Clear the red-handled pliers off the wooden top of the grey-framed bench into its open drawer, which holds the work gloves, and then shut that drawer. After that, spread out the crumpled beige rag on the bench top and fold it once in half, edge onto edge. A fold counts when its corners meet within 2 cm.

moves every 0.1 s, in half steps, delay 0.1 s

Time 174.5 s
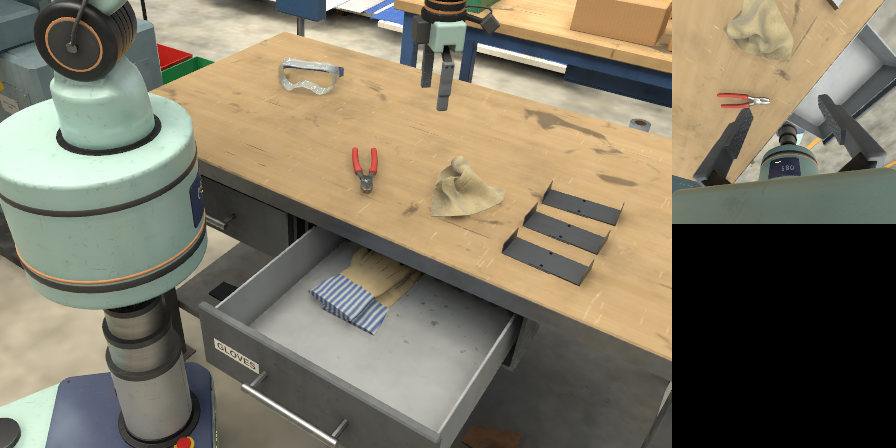C537 R545611489500600500518500402080e465500484

hold
R494506505500508500500
R488518515500522500500
R482528525500536500500
R480532531500542500497
R478532532500544500500
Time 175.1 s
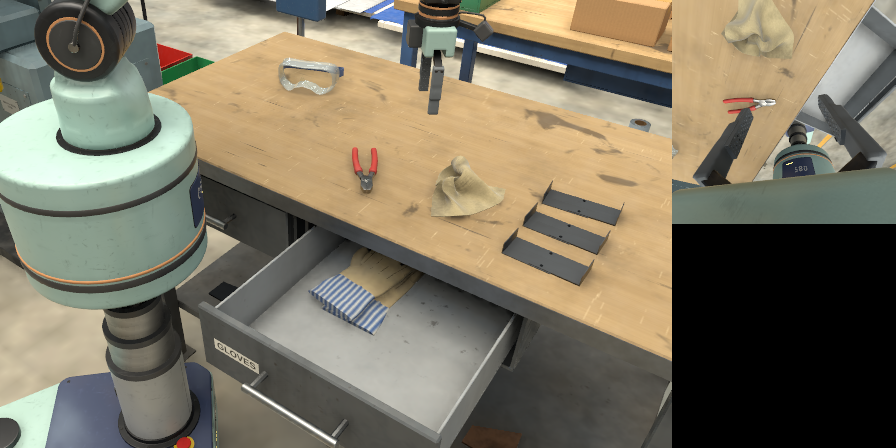C537 R543615492500600500502500400077e465500486

R477534530500544500500
R477534530500544500500
R477534530500544500500
R478532532500544500500
R478532532500544500497
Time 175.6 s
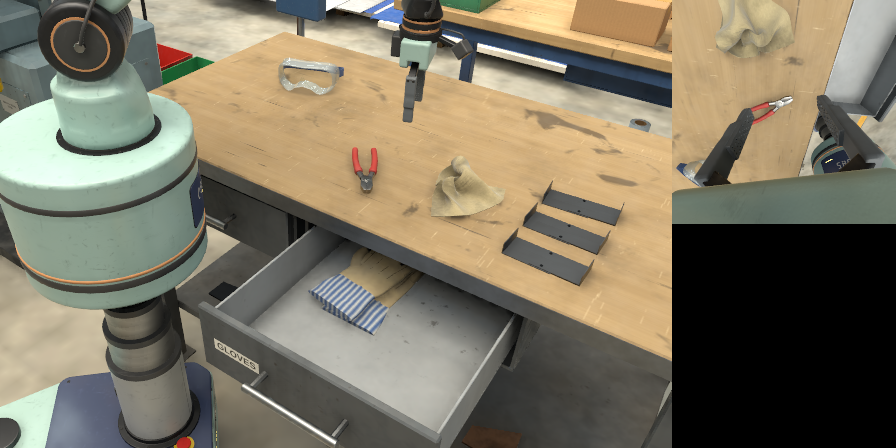C537 R538623499500600500467500406077e466501492

R477532533500542500500
R477534530500542500496
R477534530500544500500
R477534530500544500500
R478532532500544500500
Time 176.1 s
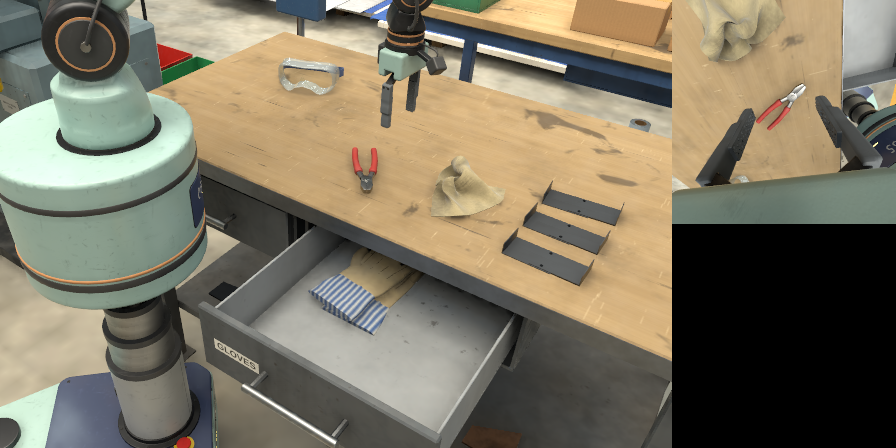C537 R532631506500600500436500423073e467502499

R477532530500544500500
R478534532500544500500
R477534530500542500497
R476534531500542500500
R477532530500544500500
